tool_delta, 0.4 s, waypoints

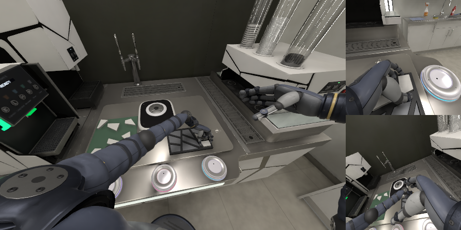R 230 213 274, -87 47 12, 15 2 99, 96, tips 15 -12 123, 21 106 124, 4 106 125, -13 107 122, -28 104 102. L 214 639 415, 16 82 -55, -96 0 -28, 40, tips 15 -9 125, 15 -82 126, 7 -45 63, -10 -42 56, -22 -42 51. Camera 1596, 0 69 72, 100 0 0

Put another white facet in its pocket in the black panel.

R500500500 L503500495500500500499t500499500i500500500m500500500r500500500l500500500
